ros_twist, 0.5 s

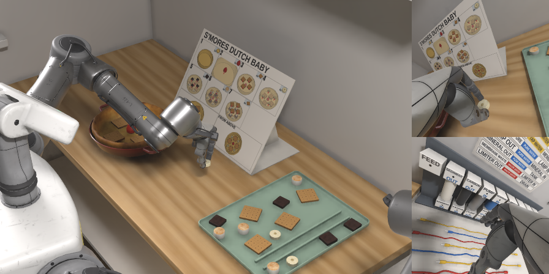R 714 -410 237, 0 0 -100, 97 -26 0, 104, tips 9 -10 133, 25 112 135, 7 113 135, -11 113 131. L 594 307 103, 0 0 -100, -78 -62 0, 9, tips 16 -33 134, 17 -69 135, 7 -48 70, -11 -46 62. Base. Camera -81 -942 1163, 39 72 -57, 87 -48 -1

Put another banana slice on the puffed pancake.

right_twist: {linear: {x: 0.000, y: 0.001, z: 0.000}, angular: {x: 0.00, y: 0.00, z: 0.00}}
right_gripper: {position: 0.104}
right_thumb: {thumb_x: 0.000, thumb_y: 0.000, thumb_z: 0.000}
right_index: {index_x: 0.000, index_y: 0.000, index_z: 0.000}
right_middle: {middle_x: 0.000, middle_y: 0.000, middle_z: 0.000}
right_ring: {ring_x: 0.000, ring_y: 0.000, ring_z: 0.000}
left_twist: {linear: {x: -0.078, y: 0.230, z: -0.001}, angular: {x: 0.00, y: 0.00, z: 0.16}}
left_gripper: {position: 0.000}
left_thumb: {thumb_x: -0.002, thumb_y: 0.001, thumb_z: 0.000}
left_index: {index_x: 0.000, index_y: 0.000, index_z: 0.000}
left_middle: {middle_x: 0.000, middle_y: 0.000, middle_z: 0.000}
left_ring: {ring_x: 0.000, ring_y: 0.000, ring_z: 0.000}
cmd_vel: {linear: {x: 0.000, y: 0.000}, angular: {z: 0.000}}
